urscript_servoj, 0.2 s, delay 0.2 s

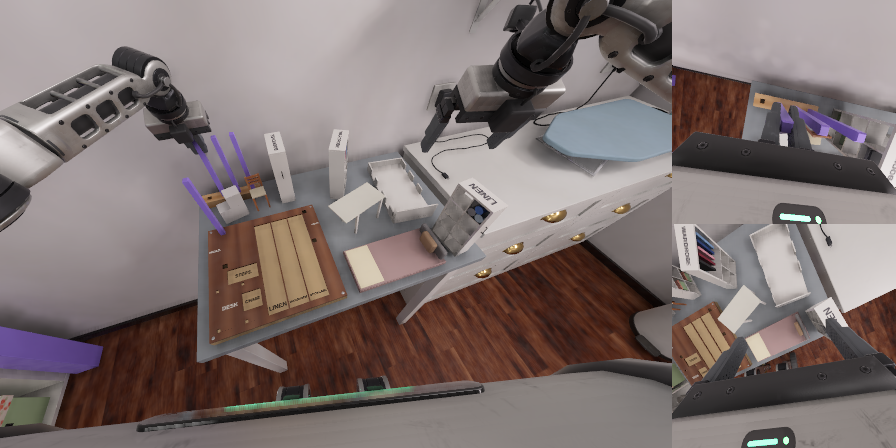R joints 81 61 -62 120 -101 99 55, 437 -250 317, 34 0 -94, 0 -100 0, 110. L joints 77 34 -72 57 -118 77 37, 650 303 193, 35 9 -93, 25 -97 -1, 11. Torso joints 454. Base. Head -5 53. Camera 114 -6 539, 60 -5 -80, -9 -100 0
servoj([1.4194, 1.0574, -1.0817, 2.0941, -1.7573, 1.7272, 0.9655]) # right
rq_move(0) # right
servoj([1.3447, 0.5853, -1.2500, 1.0007, -2.0576, 1.3375, 0.6501]) # left
rq_move(229) # left
set_torso([0.454])
set_base([0.000, 0.000, 0.0000])
set_head([-0.0882, 0.9263])

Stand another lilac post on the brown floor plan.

servoj([1.4524, 0.6351, -1.2213, 1.1624, -2.0202, 1.5148, 0.7222]) # left
rq_move(254) # left
set_base([0.000, 0.000, 0.0003])
set_head([-0.0864, 0.9254])
